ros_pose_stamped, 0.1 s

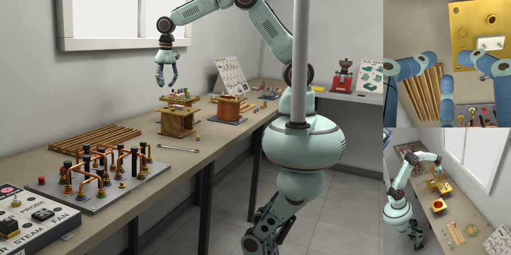R 522 167 1065, 0 -1 -100, -82 57 -1, 30, tips 0 -23 146, 20 11 147, -20 11 146. Base. Camera -295 1451 1306, 44 -85 -28, -88 -47 5
pose: {position: {x: 0.5224, y: 0.1673, z: 1.0647}, orientation: {x: 0.461, y: -0.887, z: 0.004, w: 0.001}}
gripper: {position: 0.0297}
thumb: {thumb_x: 0.0000, thumb_y: -0.0228, thumb_z: 0.1464}
index: {index_x: 0.0201, index_y: 0.0111, index_z: 0.1466}
middle: {middle_x: -0.0196, middle_y: 0.0115, middle_z: 0.1464}
base: {forward: 0.0000, left: 0.0000, turn_left: 0.000}

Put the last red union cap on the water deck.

pose: {position: {x: 0.5224, y: 0.1667, z: 1.0647}, orientation: {x: 0.462, y: -0.887, z: 0.004, w: 0.001}}
gripper: {position: 0.0300}
thumb: {thumb_x: 0.0000, thumb_y: -0.0233, thumb_z: 0.1465}
index: {index_x: 0.0201, index_y: 0.0110, index_z: 0.1467}
middle: {middle_x: -0.0199, middle_y: 0.0115, middle_z: 0.1468}
base: {forward: 0.0012, left: -0.0070, turn_left: 0.000}
